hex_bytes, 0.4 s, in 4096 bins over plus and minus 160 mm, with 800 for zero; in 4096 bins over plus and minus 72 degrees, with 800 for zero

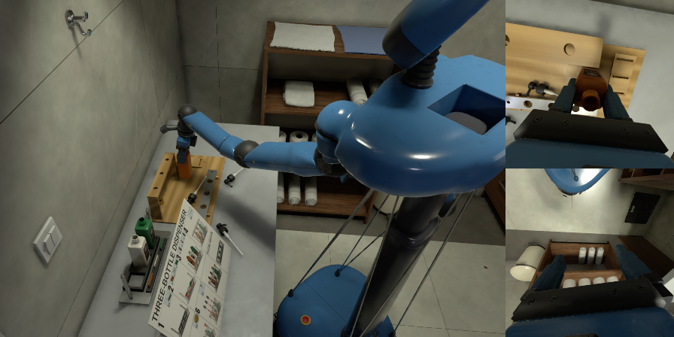R 473 1124 1179, -14 97 20, -97 -9 -22, 94. L -270 1026 1196, -17 98 2, 14 0 99, 49. Base. Camera 1979, 2 67 74, 100 -2 0

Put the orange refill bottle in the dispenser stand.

8008008008008008000007E67F57D28008008009B1800800800
